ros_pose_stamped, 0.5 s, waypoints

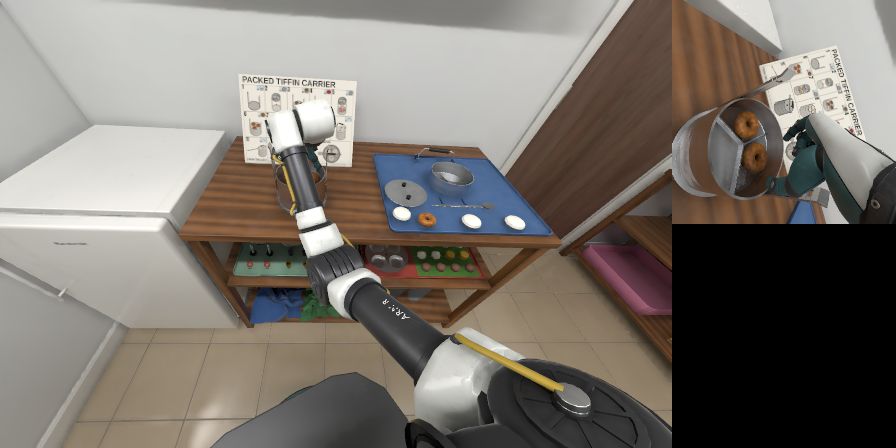R 698 -241 134, 15 -36 -92, 97 22 7, 40, tips 15 9 124, 15 85 125, 7 43 74, -10 40 66, -21 40 59. Base. Head -25 40. Camera 137 -39 507, 60 -32 -73, -42 -91 6
pose: {position: {x: 0.6980, y: -0.2406, z: 0.1341}, orientation: {x: 0.617, y: 0.760, z: -0.095, w: 0.178}}
gripper: {position: 0.0401}
thumb: {thumb_x: 0.0151, thumb_y: 0.0092, thumb_z: 0.1243}
index: {index_x: 0.0148, index_y: 0.0853, index_z: 0.1252}
middle: {middle_x: 0.0065, middle_y: 0.0432, middle_z: 0.0738}
ring: {ring_x: -0.0099, ring_y: 0.0400, ring_z: 0.0661}
little: {little_x: -0.0214, little_y: 0.0397, little_z: 0.0587}
base: {forward: 0.0000, left: 0.0000, turn_left: 0.000}
head: {pan: -0.439, tilt: 0.699}

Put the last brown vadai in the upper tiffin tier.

pose: {position: {x: 0.6131, y: -0.2601, z: 0.1624}, orientation: {x: 0.519, y: 0.840, z: -0.046, w: 0.152}}
gripper: {position: 0.0406}
thumb: {thumb_x: 0.0152, thumb_y: 0.0087, thumb_z: 0.1243}
index: {index_x: 0.0148, index_y: 0.0848, index_z: 0.1252}
middle: {middle_x: 0.0066, middle_y: 0.0433, middle_z: 0.0735}
ring: {ring_x: -0.0100, ring_y: 0.0401, ring_z: 0.0658}
little: {little_x: -0.0213, little_y: 0.0393, little_z: 0.0592}
base: {forward: 0.0000, left: 0.0001, turn_left: 0.000}
